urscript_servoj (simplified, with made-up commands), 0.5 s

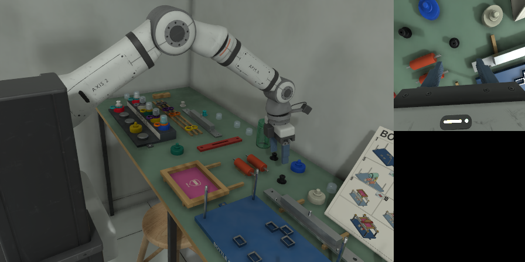R joints 99 51 72 -2 47 10, -57 -692 125, -6 -16 -99, -95 31 0, 66. Torso joints 527. Base. Camera -635 5 631, 75 -49 -45, -53 -85 3
servoj([1.7289, 0.8936, 1.2651, -0.0426, 0.8163, 0.1817])
rq_move(101)
set_torso([0.527])
set_base([0.000, 0.000, 0.0000])

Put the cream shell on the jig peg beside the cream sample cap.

servoj([1.8590, 1.2006, 0.7793, -0.0405, 0.9900, 0.1961])
